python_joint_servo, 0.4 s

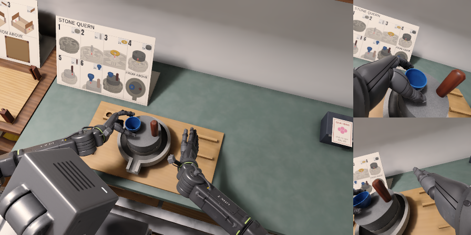R joints 29 49 -64 120 -6 -48 129, 491 -84 178, 34 72 -60, 90 -43 0, 25, tips 47 87 63, 23 120 81, 4 129 86, -15 122 82, -34 103 72. L joints 27 44 -57 109 -4 -37 125, 535 88 162, 35 -75 -55, -91 -42 0, 72, tips 13 3 105, 20 -81 106, 5 -81 105, -8 -34 54, -18 -33 49. Torso joints 854. Base. Camera -14 -215 1219, 50 13 -85, 28 -96 2
right.servo_j([0.504, 0.857, -1.118, 2.101, -0.102, -0.831, 2.260])
right.gripper.move(0.025)
right.move_thumb(0.047, 0.087, 0.063)
right.move_index(0.023, 0.120, 0.081)
right.move_middle(0.004, 0.129, 0.086)
right.move_ring(-0.015, 0.122, 0.082)
right.move_little(-0.034, 0.103, 0.072)
left.servo_j([0.463, 0.766, -1.003, 1.903, -0.064, -0.647, 2.186])
left.gripper.move(0.072)
left.move_thumb(0.013, 0.003, 0.105)
left.move_index(0.020, -0.081, 0.106)
left.move_middle(0.005, -0.081, 0.105)
left.move_ring(-0.008, -0.034, 0.054)
left.move_little(-0.018, -0.033, 0.049)
torso.move(0.854)
base.move(0.000, 0.000, 0.000)

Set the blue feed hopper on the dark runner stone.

right.servo_j([0.489, 0.946, -1.082, 2.142, -0.073, -0.776, 2.283])
right.gripper.move(0.024)
right.move_ring(-0.014, 0.121, 0.082)
left.servo_j([0.451, 0.838, -0.985, 1.966, -0.034, -0.645, 2.191])
left.move_middle(0.005, -0.082, 0.105)
left.move_ring(-0.008, -0.034, 0.055)
left.move_little(-0.018, -0.033, 0.050)
